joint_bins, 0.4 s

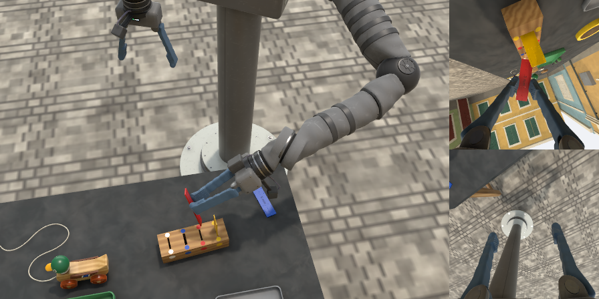R joints 97 38 -82 122 -120 121 -145, 400 -115 1060, 0 0 -100, 17 -99 0, 124. L joints 62 49 -74 91 -95 29 -62, 688 142 937, 56 -67 -49, 82 35 46, 24. Camera 1112 370 1844, -53 -20 -82, -36 93 0

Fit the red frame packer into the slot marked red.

128 128 128 128 128 128 128 255 95 118 170 102 195 136 84 38
